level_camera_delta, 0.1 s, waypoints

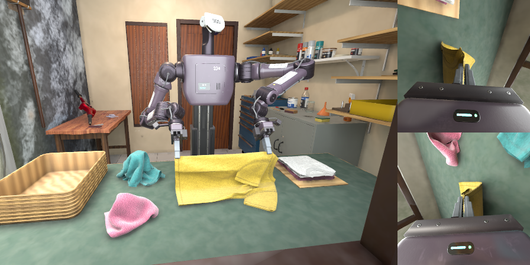R -85 312 765, 9 77 -64, -11 64 76, 3. L 302 312 819, 9 77 -63, 11 -64 -76, 4. Base. Camera 453, 0 27 96, 100 0 0

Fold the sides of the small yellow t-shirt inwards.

R495533530501500500497 L496533530501500500497 B500500500
